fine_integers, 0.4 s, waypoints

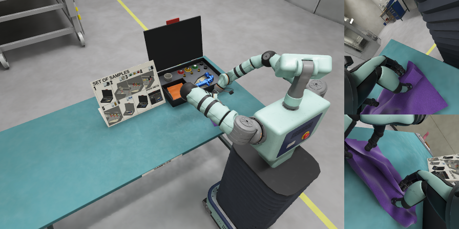R 504 -1 13, 0 2 -100, 4 100 2, 29, tips 13 17 104, 18 58 105, 3 59 105. L 373 5 22, 0 1 -100, 15 99 1, 32, tips 13 -17 105, 18 -61 105, 4 -62 105. Base. Camera -321 802 1180, 57 -34 -75, -52 -85 0
50389,-95,1282,-645,-31398,-321,2921,1307,1691,10406,1773,5822,10536,346,5922,10534,37271,503,2238,-2436,-31290,-84,3184,1321,-1715,10452,1766,-6102,10545,356,-6218,10513,0,0,0

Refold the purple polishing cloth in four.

50381,-154,948,-637,-31391,-365,2953,1303,1681,10381,1775,5796,10536,345,5893,10555,37190,565,1599,-2508,-31291,-67,2952,1320,-1915,10452,1763,-6131,10545,355,-6051,10515,-12,3,0
